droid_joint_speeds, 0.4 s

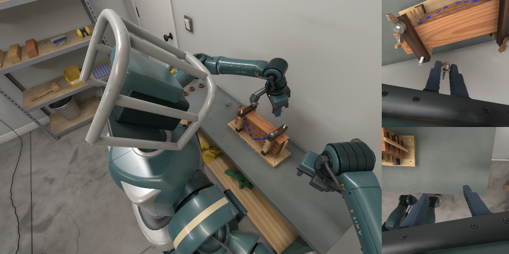R joints 115 74 -93 128 -81 91 39, 375 -278 218, 25 6 -97, 26 -97 0, 64. L joints 97 12 -83 80 -94 88 -142, 532 -17 195, 23 -13 -96, 50 87 0, 17. Torso joints 410. Base. Camera 6 -294 750, 27 59 -76, 84 -53 -11

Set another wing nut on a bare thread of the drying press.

[0.00, 0.00, 0.00, 0.00, 0.00, 0.00, 0.00, 0.42, -0.01, -0.32, -0.02, -0.24, -0.01, -0.05, -0.08, 1.00, 0.000, 0.000, 0.000, 0.000]
